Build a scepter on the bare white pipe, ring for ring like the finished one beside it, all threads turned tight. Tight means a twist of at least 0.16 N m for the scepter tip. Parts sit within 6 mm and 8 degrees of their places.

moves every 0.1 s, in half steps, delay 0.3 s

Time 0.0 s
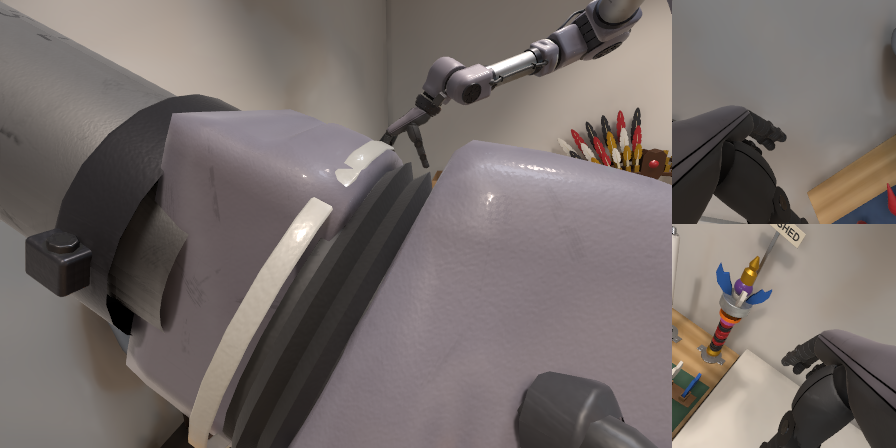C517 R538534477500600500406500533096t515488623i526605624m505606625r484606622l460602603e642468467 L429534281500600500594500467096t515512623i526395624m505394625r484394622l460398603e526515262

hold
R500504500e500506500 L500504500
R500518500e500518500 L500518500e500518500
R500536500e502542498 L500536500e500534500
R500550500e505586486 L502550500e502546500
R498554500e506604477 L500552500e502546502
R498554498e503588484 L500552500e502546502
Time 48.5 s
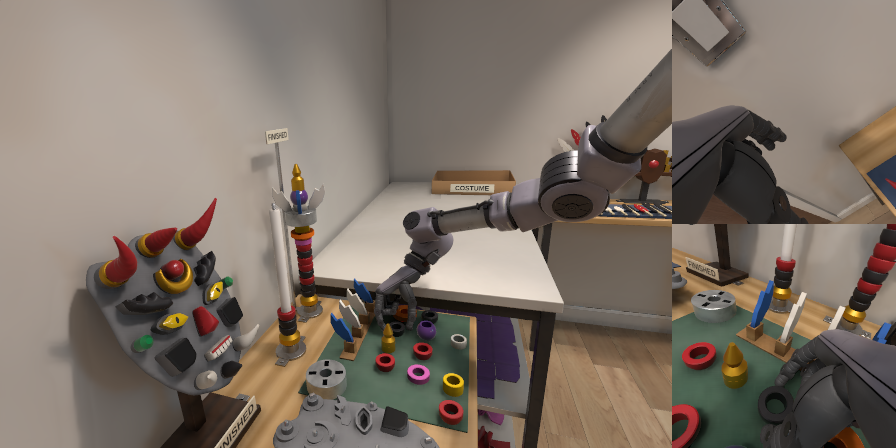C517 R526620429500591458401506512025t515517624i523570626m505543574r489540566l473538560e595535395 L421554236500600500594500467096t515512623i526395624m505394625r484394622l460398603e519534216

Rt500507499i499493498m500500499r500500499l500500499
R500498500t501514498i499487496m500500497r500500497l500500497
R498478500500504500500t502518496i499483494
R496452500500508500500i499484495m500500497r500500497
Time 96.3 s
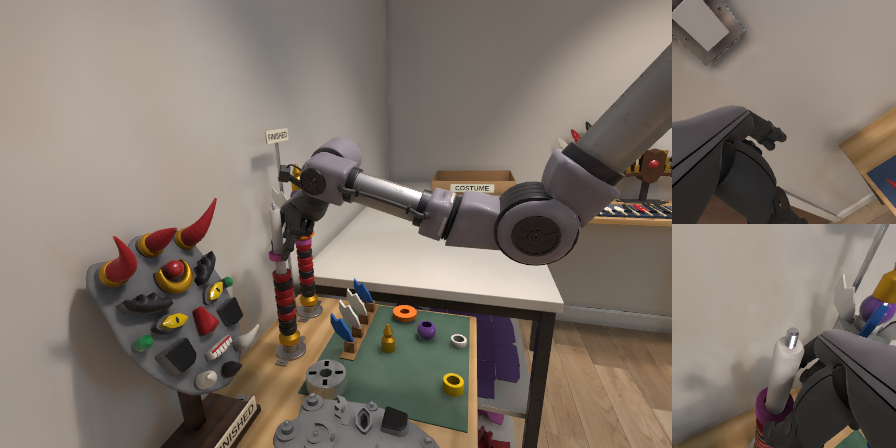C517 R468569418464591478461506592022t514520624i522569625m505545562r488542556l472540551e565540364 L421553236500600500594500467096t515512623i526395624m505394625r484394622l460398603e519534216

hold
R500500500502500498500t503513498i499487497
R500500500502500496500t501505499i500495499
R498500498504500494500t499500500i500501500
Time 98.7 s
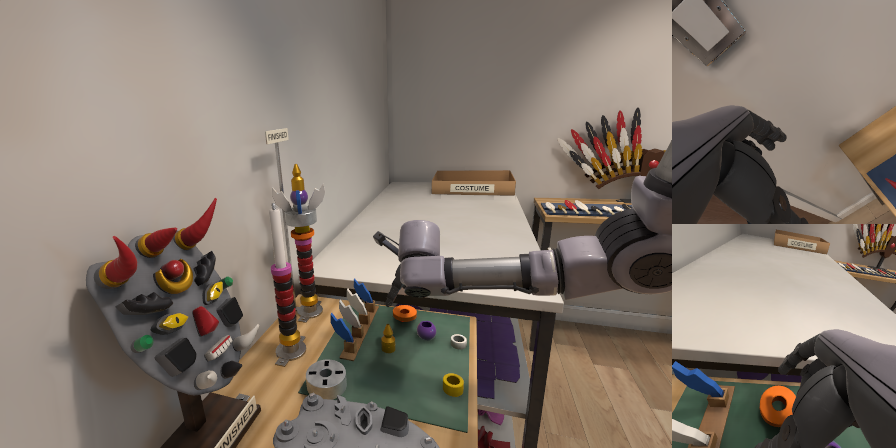C517 R533605438465591523565505576052t515500624i525592626m505544574r489540566l473538559e601550364 L421554236500600500594500467096t515512623i526395624m505394625r484394622l460398603e519534216

hold
hold
hold
R494512504t500503500i500499500
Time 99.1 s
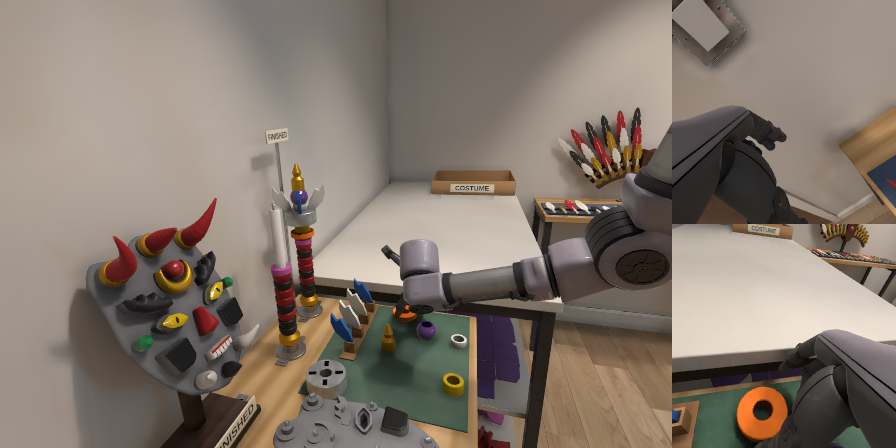C517 R538615441470591530578506563052t515501624i525592626m505544574r489540566l473538559e597550365 L421553236500600500594500467096t515512623i526395624m505394625r484394622l460398603e519534216

R491524509t500506500i500495500
R489526509
R492520507t500505500i500495500
Rt500505500i500495500
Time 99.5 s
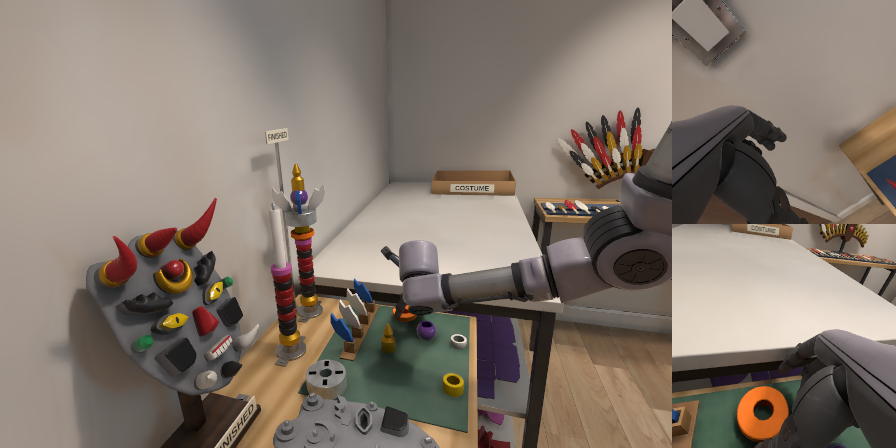C517 R538617442470591529578505563051t515502624i525591626m505544574r489540566l473538559e595549365 L421554236500600500594500467096t515512623i526395624m505394625r484394622l460398603e519534216

Rt500505500i500495500
R500500500t500504500i500495500
Rt500503500i500495500
Rt500503500i500495500
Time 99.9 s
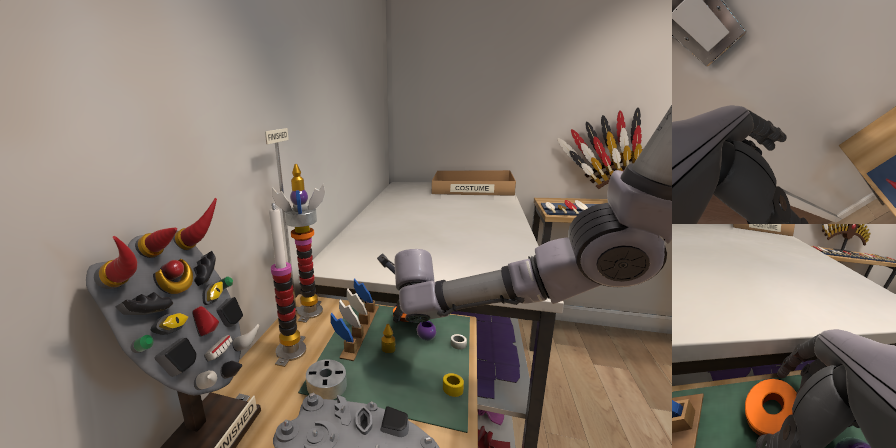C517 R537620443470591529578505563042t515508624i524585626m505544574r489540566l473538559e592549366 L421553236500600500594500467096t515512623i526395624m505394625r484394622l460398603e519534216

Rt500499500i500499500
Rt500505500i500494499l500500499
Rt500513499i499488498m500500497r500500497l500500497
R500494500t501518498i499484497
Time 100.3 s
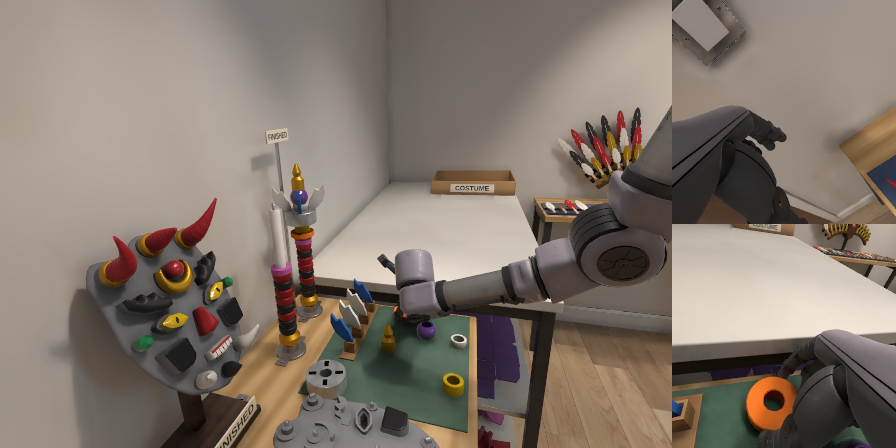C517 R537620443470591529578505563036t515511624i523580626m505544574r489540566l473538559e593549366 L421554236500600500594500467096t515512623i526395624m505394625r484394622l460398603e519534216

R498472500500496500500i499485498m500500497r500500497
R494446498500490500500t503519498i499483497m500500497r500500497l500500498
R481418493500482500500m500500497l500500498
R465404489500474500500m500500497r500500497l500500498
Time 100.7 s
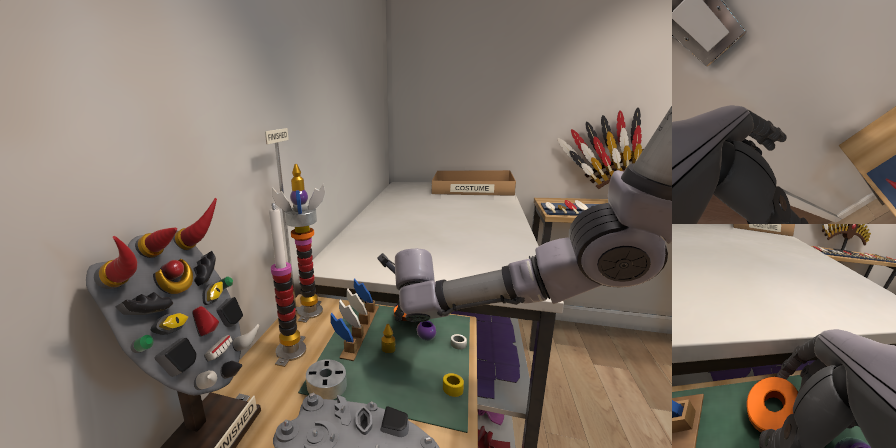C517 R536618443469591529577506564034t514513624i523578625m505544571r489540563l473538557e594549366 L421553236500600500594500467096t515512623i526395624m505394625r484394622l460398603e519534216

R449400484500468500500i499482497m500500497r500501497l500501498
R436404481500464500500
R432408477500462500500m500500497r500501498l500501498
R430404477500462500500
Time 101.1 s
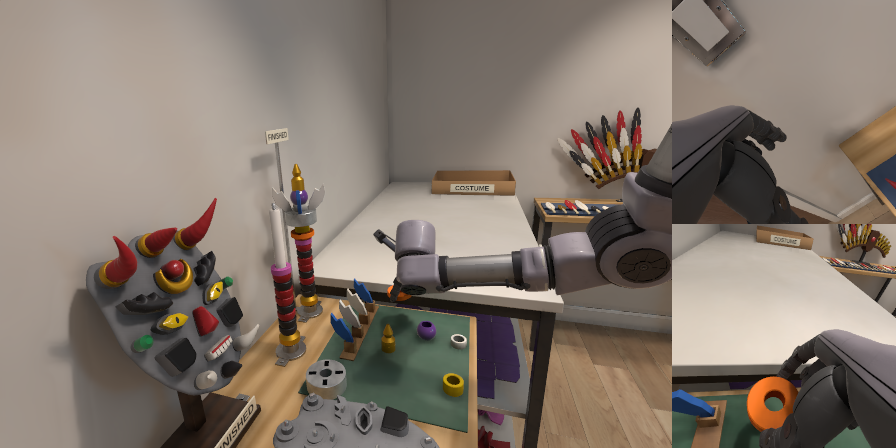C517 R531602441466591525567505574034t514513624i523579625m505544568r489540560l473538554e599550366 L421554236500600500594500467096t515512623i526395624m505394625r484394622l460398603e519534216

R430406477500462500500m500501497r500501498l500501498
R430406479500462500500
R430406477500460500500
R432406479500462500500
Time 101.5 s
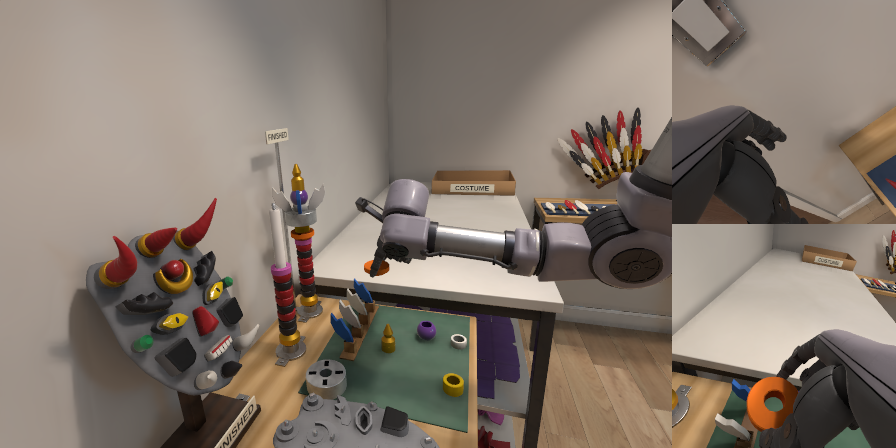C517 R516580435460591514543505590034t514513624i523578625m505544564r488541557l472539552e594549365 L421554236500600500594500467096t515512623i526395624m505394625r484394622l460398603e519534216

R430406477500462500500
R430406477500462500500
R428404478500460500500
R430406479500460500500
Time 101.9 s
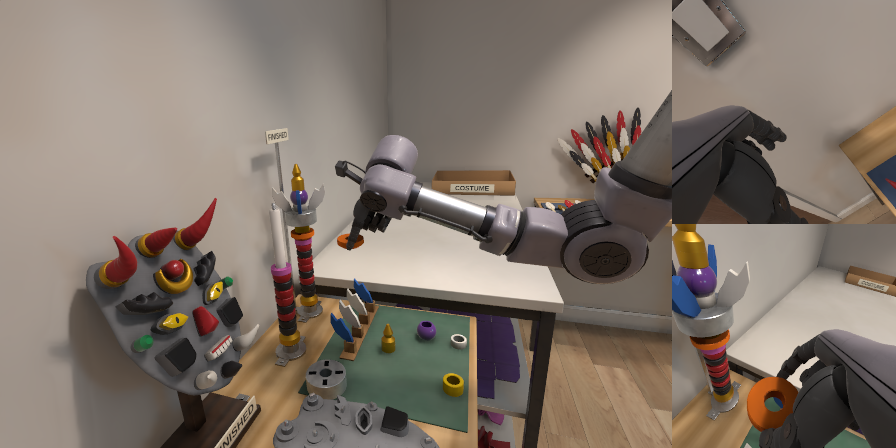C517 R502561430458591503517505598034t514513624i523578625m505545563r488542556l472540551e584547367 L421554236500600500594500467096t515512623i526395624m505394625r484394622l460398603e519534216

R430404479500460502500
R430410477498462502500
R422428474498460500500
R416456475500460500500
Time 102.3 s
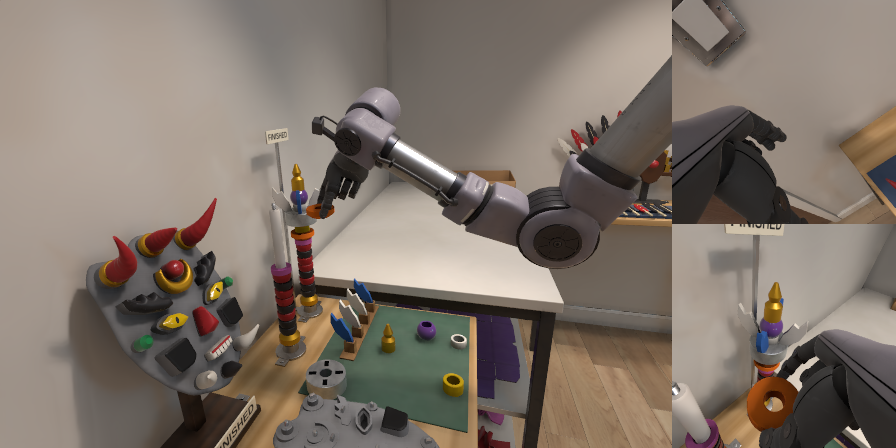C517 R489544426459591493493505600034t514513624i523578625m505545563r488542556l472540551e573543369 L421554236500600500594500467096t515512623i526395624m505394625r484394622l460398603e519534216

R430492477500468500500
R449518484500478500500
R475524490
R492510497500498502500
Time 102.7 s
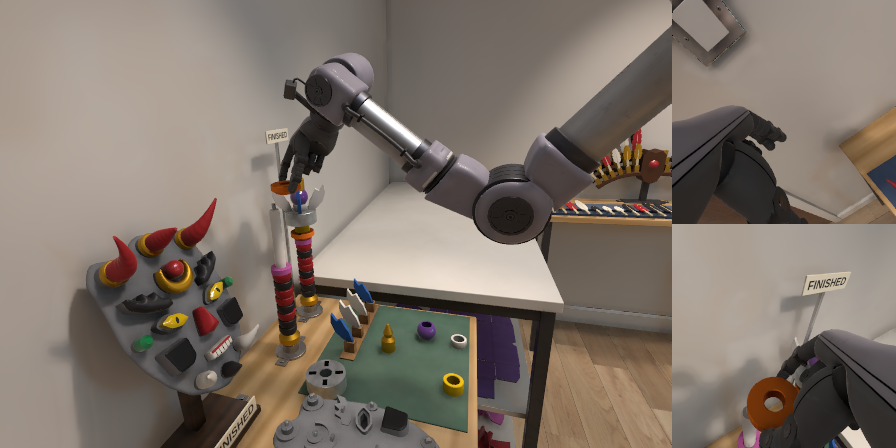C517 R473531420463591481465505594034t514513624i523578625m505545563r488542556l472540551e559534371 L421553236500600500594500467096t515512623i526395624m505394625r484394622l460398603e519534216

hold
hold
R502516500498500500500
R502530498
